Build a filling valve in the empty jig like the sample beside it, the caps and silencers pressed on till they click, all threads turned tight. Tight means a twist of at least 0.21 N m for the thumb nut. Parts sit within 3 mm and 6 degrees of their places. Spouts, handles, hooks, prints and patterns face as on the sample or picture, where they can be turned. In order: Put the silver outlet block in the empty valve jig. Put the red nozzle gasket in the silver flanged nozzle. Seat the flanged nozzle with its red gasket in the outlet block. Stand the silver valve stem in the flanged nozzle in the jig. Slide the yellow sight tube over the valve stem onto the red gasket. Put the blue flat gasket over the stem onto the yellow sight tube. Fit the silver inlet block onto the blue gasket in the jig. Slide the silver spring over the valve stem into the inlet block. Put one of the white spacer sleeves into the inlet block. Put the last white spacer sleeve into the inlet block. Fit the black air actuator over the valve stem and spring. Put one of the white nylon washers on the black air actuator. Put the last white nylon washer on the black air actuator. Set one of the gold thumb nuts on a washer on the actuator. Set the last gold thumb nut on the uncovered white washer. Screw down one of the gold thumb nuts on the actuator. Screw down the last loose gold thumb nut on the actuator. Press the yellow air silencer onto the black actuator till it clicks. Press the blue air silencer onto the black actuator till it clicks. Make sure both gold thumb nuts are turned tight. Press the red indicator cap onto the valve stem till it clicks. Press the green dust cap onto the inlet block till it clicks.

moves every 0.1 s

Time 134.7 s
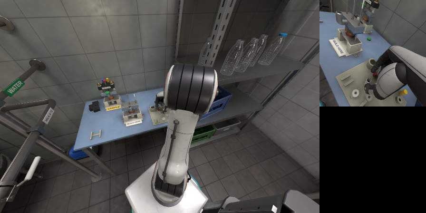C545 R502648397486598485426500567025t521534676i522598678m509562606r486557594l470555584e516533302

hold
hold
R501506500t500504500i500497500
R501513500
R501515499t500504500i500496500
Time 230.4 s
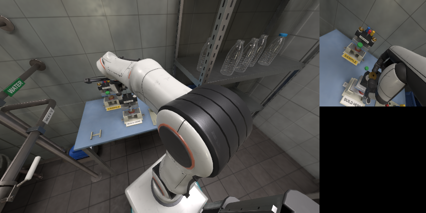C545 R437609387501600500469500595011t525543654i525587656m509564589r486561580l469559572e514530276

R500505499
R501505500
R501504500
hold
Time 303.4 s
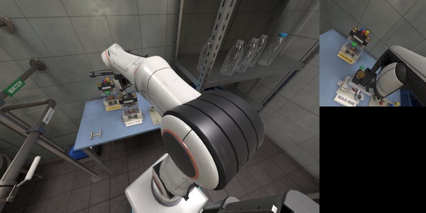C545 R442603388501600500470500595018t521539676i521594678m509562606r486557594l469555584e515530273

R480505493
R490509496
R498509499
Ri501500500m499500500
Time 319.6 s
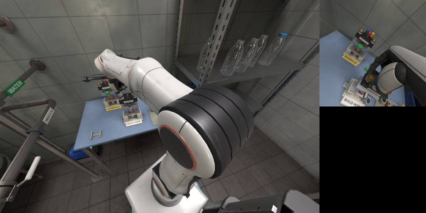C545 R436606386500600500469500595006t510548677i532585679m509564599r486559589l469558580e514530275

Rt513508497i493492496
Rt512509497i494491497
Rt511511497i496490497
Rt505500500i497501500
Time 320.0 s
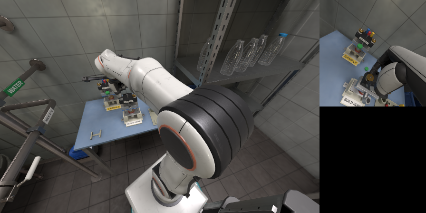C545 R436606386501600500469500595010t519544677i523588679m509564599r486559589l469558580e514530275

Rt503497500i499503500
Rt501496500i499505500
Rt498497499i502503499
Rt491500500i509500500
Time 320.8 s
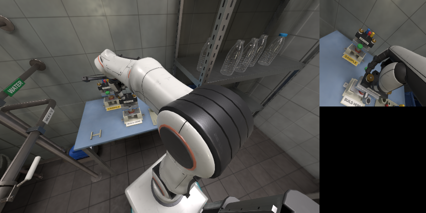C545 R436606386501600500469500595003t502549676i540583678m509564599r486559589l469558580e514530276

Rt507511499i495489498
Rt509510499i494489497
Rt509506500i495493498
Rt509505500i495493498
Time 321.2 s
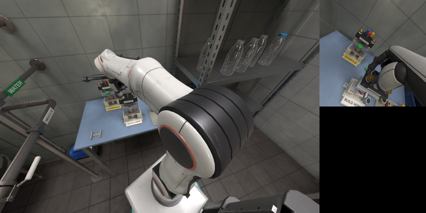C545 R436606386501600500469500595000t505552676i537581678m509564599r486559589l469558580e514530276

Rt511505499i495494497
Rt512505498i494493497
Rt513506497i493493496
Rt513507497i493492496
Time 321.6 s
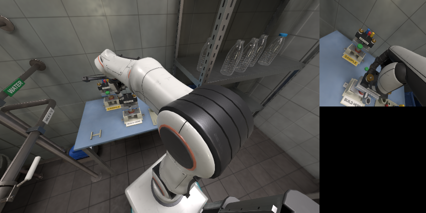C545 R436606386501600500469500595007t512547676i530586678m509564599r486559589l469558580e514530275

Rt512509497i493491496
Rt511510497i494490497
Rt510511497i497490497
R500499499t504499500i498502500
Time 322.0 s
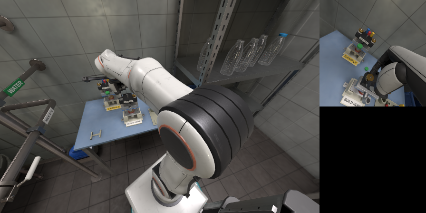C545 R436607386501600500469500595010t521544676i522588678m509564599r486559589l469558580e514530275

Rt502496500i500505500
Rt500496500i501504500
Rt493498500i506502500
Rt486503500i512498500
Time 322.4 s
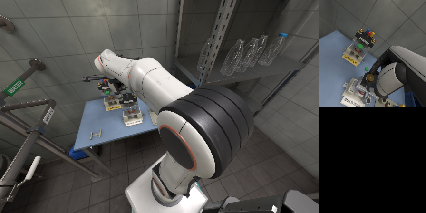C545 R436606386501600500469500595016t516540677i527592678m509564599r486559589l469558580e514530275

Rt483507500i516493500
Rt488509500i512491500
Rt496509499i504491499
Rt505511499i497490498
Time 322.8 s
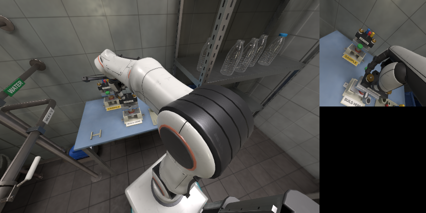C545 R436606386501600500469500595000t503551676i540581678m509564599r486559589l469558580e514530275

Rt509511499i494489497
Rt510506500i495492498
Ri495493498
Rt510505499i495493497
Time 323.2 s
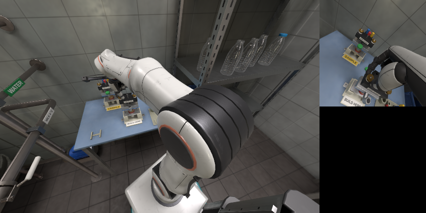C545 R436606386501600500469500595000t506551677i537582679m509564599r486559589l469558580e514530275

Rt511505498i494493497
Rt512506498i493493497
Rt513507498i492493497
Rt513508497i493492496
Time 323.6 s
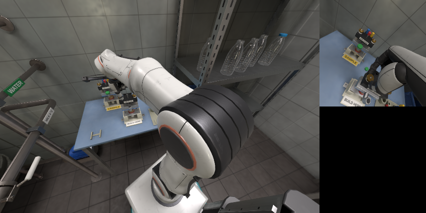C545 R436606386501600500469500595008t513546677i529587679m509564599r486559589l469558580e514530275

Rt512510497i494491496
Rt510511497i496489497
Rt504499500i497500500
Rt502496500i499503500
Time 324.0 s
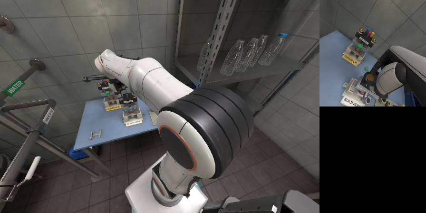C545 R436606386501600500469500595012t521544677i522589679m509564599r486559589l469558580e514530275

Rt501495499i500504499
Rt497497499i504503499
Rt489501500i510500500
Rt483506500i515495500
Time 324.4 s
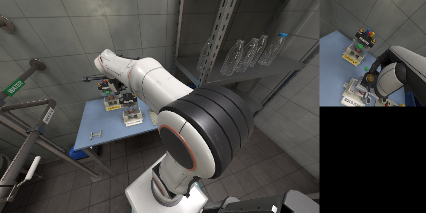C545 R436606386501600500469500595016t513541676i530591678m509564599r486559589l469558580e514530275

Rt484509500i514492500
Rt492509500i507491500
Rt501510500i499491499
Rt508511499i494489498
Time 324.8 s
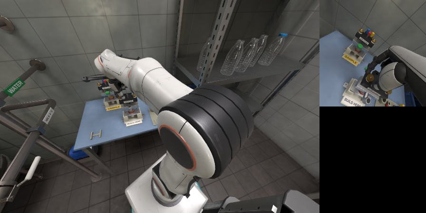C545 R436606386501600500469500595000t503552676i539581678m509564599r486559589l469558580e514530275

Rt509510499i494489497
Rt510506500i496492498
Rt510505499i495493497
Rt511505499i494493497
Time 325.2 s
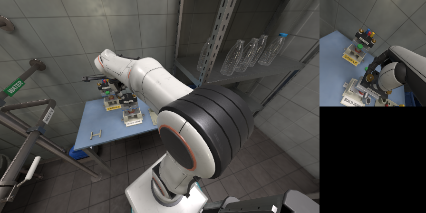C545 R436606386501600500469500595002t506551677i536583679m509564599r486559589l469558580e514530275

Rt512506498i493493497
Rt513506497i493493496
Rt513508497i493492496
Rt512509497i494490496
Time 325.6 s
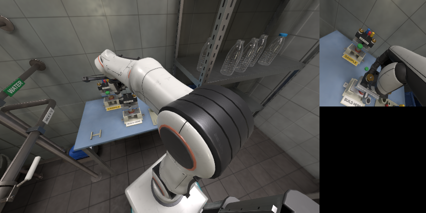C545 R436607386501600500469500595009t516546677i527587678m509564599r486559589l469558580e514530275

Rt510510497i495490497
Rt508511497
Rt502498500i498502500
Rt501495500i500505500
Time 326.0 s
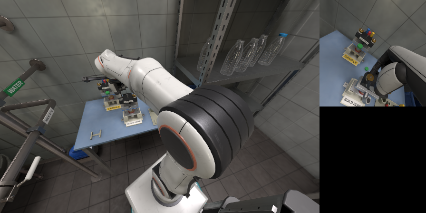C545 R436607386501600500469500595012t521543677i522589678m509564599r486559589l469558580e514530275

Rt499496500i502504500
Rt493499500i508501500
Rt485504500i513497500
Rt483508500i515493500
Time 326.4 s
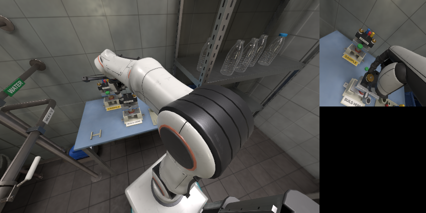C545 R436606386501600500469500595013t509543677i534590678m509564599r486559589l469558580e514530275

Rt488509500i510492500
Rt498509499i502491499
Rt506511499i496489498
Rt509511498i494489497
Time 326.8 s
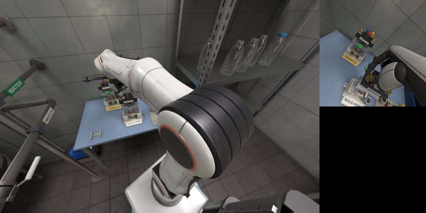C545 R436606386501600500469500595000t504553676i539581678m509564599r486559589l469558580e514530275

Rt509506500i495492498
Rt510505499
Rt511505499i495493497
Rt511505498i493493496
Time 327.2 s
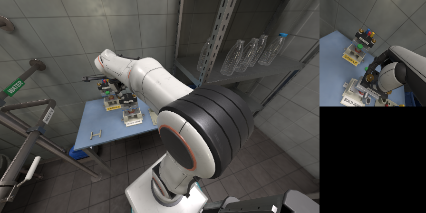C545 R436606386500600500469500595003t508550677i535583679m509564599r486559589l469558580e514530275

Rt512506498i493493496
Rt512507497i493492496
Rt512509497i493491497
Rt511510497i494490497
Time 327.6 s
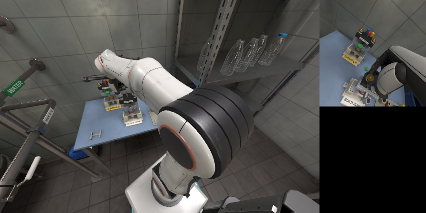C545 R436607386501600500469500595009t517545676i525587678m509564599r486559589l469558580e514530275

Rt510511497
Rt504499500i498501500
Rt502496500i499504500
Rt500496500i500504500
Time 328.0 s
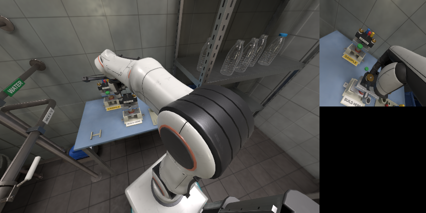C545 R436606386500600500469500595014t521542677i522590679m509564599r486559589l469558580e514530275

R500500500t495498500i505503500
Rt488502500i512499500
Rt483507500i515494500
Rt485509499i513492499
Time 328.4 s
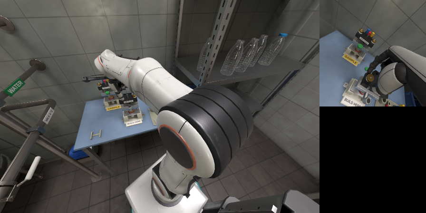C545 R436607386501600500469500595010t506545677i537588679m509564599r486559589l469558580e514530276

Rt494509499i505491499
Rt503510499i498490498
Rt509511499i494489498
Rt510506500i495492498
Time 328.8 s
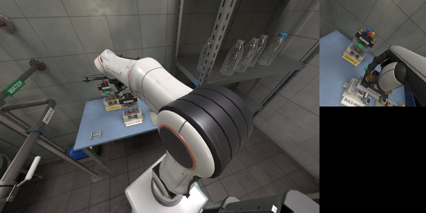C545 R436607386501600500469500595000t504553676i538581678m509564599r486559589l469558580e514530276

hold
Rt510505499i495493497
Rt511506499i494494497
Rt512506498i493494497
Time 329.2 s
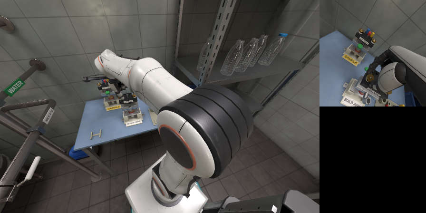C545 R436607386501600500469500595004t508549677i534584679m509564599r486559589l469558580e514530276

Rt513507498i493493497
Rt513508497i493492497
Rt512509497i494491497
Rt510511497i495490497
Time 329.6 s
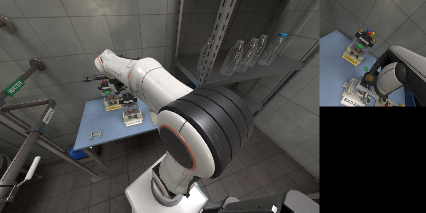C545 R436607386501600500469500595010t518544677i524587679m509564599r486559589l469558580e514530276

Rt505500499i497501499
Rt503498499i499503499
Rt502496500i500505500
Rt498497500i502503500
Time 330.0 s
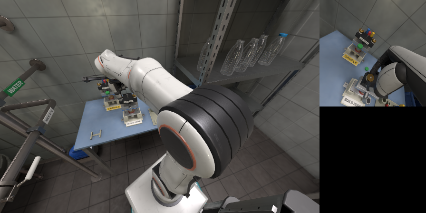C545 R436607386501600500469500595016t521541676i522591678m509564599r486559589l469558580e514530276

Rt491500500i509501500
Rt484505500i514496500
Rt484509500i515492500
Rt491509500i509491500
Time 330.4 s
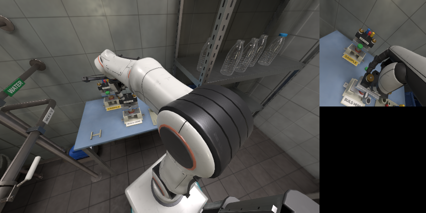C545 R436607386501600500469500595007t503547677i539586678m509564599r486559589l469558580e514530276

Rt500510499i501491499
Rt507511499i495489498
Rt509510499i494489497
Rt509506500i495493498
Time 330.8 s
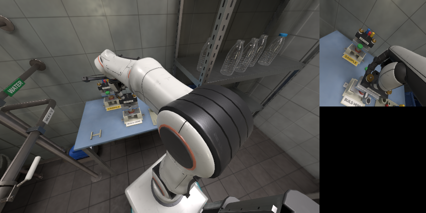C545 R436607386501600500469500595000t505552676i538580678m509564599r486559589l469558580e514530276

Rt509505499
Rt511505499i495494497
Rt512506498i494494497
Rt512506498i492494497
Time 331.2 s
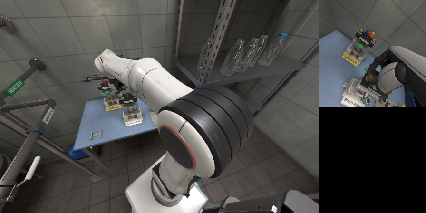C545 R436607386501600500469500595005t510548677i533584679m509564599r486559589l469558580e514530276

Rt513507497i493493496
Rt512509497i493491496
Rt512511497i495490497
Ri497490497
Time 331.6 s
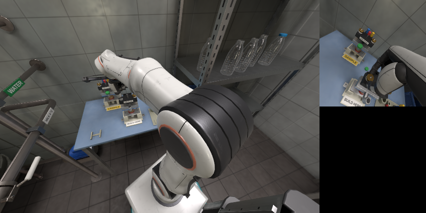C545 R436607386501600500469500595010t519545677i523588678m509564599r486559589l469558580e514530276

Rt504499500i498502500
Rt502496500i499505500
Rt500496500i501504500
Rt494498499i506502500
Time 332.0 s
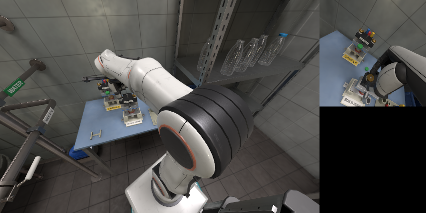C545 R436607386501600500469500595016t521541677i523592678m509564599r486559589l469558580e514530276

Rt487503499i513498500
Rt483507500i515493500
Rt487509500i511491500
Rt496509500i504491499
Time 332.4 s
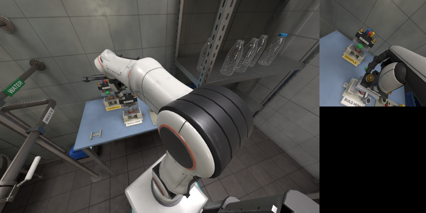C545 R436607386501600500469500595005t502548676i540584679m509564599r486559589l469558580e514530276

Rt504511499i497490498
Rt509511499i494489497
Rt510506500i495492498
Ri496493498
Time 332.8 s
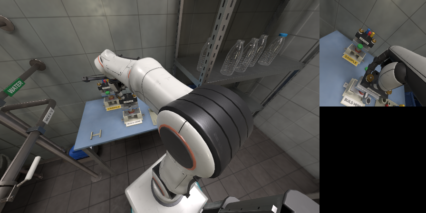C545 R436607386501600500469500595000t505552677i537581678m509564599r486559589l469558580e514530276

Rt510505499i495494497
Rt511505498i494494497
Rt512506498i493494497
Rt513507498i493493497
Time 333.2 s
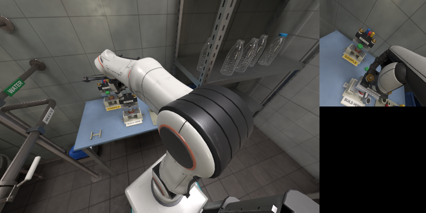C545 R436607386501600500469500595006t510547677i531585679m509564599r486559589l469558580e514530276

Rt513509497i493492496
Rt512510497i494491497
Rt511511497i496490497
Rt505499500i497501500
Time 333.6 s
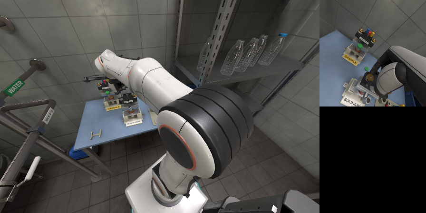C545 R436607386501600500469500595010t520545677i522588678m509564599r486559589l469558580e514530275

Rt503496500i499503500
Rt501496499i500504499
Rt497498499i504503499
Rt489501500i510500500
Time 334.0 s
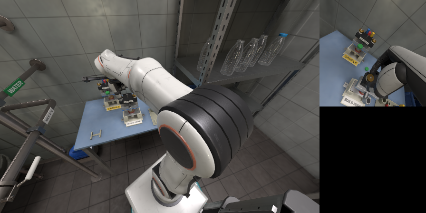C545 R436607386501600500469500595016t519541676i525592678m509564599r486559589l469558580e514530276

Rt483506500i515495501
Rt484509500i514492500
Rt492509500i507491500
Rt502510500i499491499
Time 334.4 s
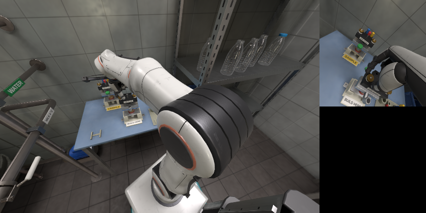C545 R436607386501600500469500595002t502550677i540583678m509564599r486559589l469558580e514530276

Rt508511499i494489498
Rt509510499i494490497
Rt510506499i496493497
Ri496493497
